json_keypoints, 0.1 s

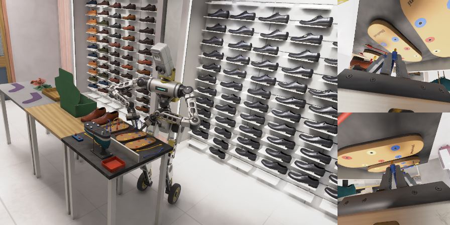R 308 -105 80, 41 62 -67, -85 53 -3, 11. L 322 -37 93, 9 -62 -78, 99 17 -1, 11. Base. Camera 1879 913 944, -85 -39 -36, -45 89 10
{"right": {"points": [258.1, -179.6, 160.1, 320.9, -113.8, 80.2, 294.4, -97.2, 79.1]}, "left": {"points": [310.3, 37.3, 186.7, 337.0, -34.1, 92.8, 306.1, -39.3, 93.2]}, "base": [0.0, 0.0, 0.000]}

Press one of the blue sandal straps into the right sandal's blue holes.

{"right": {"points": [235.4, -179.7, 138.9, 303.4, -110.7, 67.4, 287.7, -98.3, 67.3]}, "left": {"points": [311.8, 34.8, 157.9, 331.1, -46.7, 71.4, 311.2, -48.9, 71.4]}, "base": [-0.1, 0.1, 0.000]}
